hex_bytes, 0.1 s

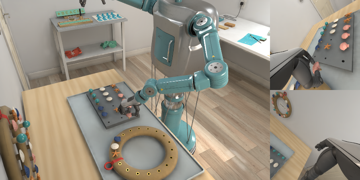R -225 285 1232, 0 100 0, -89 0 -45, 96, tips 15 -12 123, 21 106 124, 4 106 125. L -31 741 830, -1 100 -1, 99 1 -15, 15, tips 18 -27 107, 18 -68 108, 7 -45 63. Base. Camera 820, 0 57 82, 100 0 0

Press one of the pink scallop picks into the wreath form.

8008008008008008000008008008008008008008008008006F67D68077FA7E97C4FFF800800800800800800800800800800800800
